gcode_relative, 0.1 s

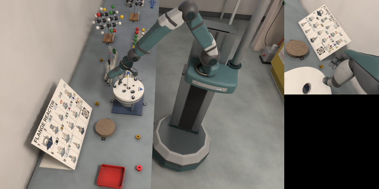R 313 -499 205, -7 -5 -100, 53 -85 1, 38, tips 15 20 124, 21 73 125, 4 74 125. Base. Camera 1173 -94 1173, -65 -17 -74, -31 95 5

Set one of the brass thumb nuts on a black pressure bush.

G91 G1 X-21.5 Y-2.8 Z-1.7 A-0.4 B0.4 C-1.2 S38.9
